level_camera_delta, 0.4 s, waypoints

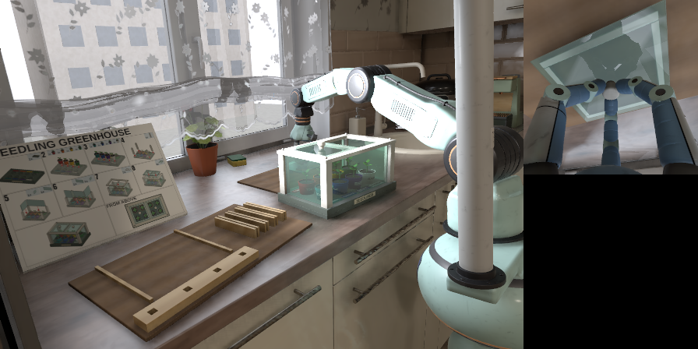R 137 359 1377, -5 100 8, -99 -6 13, 15, tips 0 -15 144, 13 8 144, -13 8 144. Base. Camera 397, -2 28 96, 100 7 0

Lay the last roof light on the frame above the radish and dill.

R504452492500496499499t500524485i471482476m529483478 B500500500
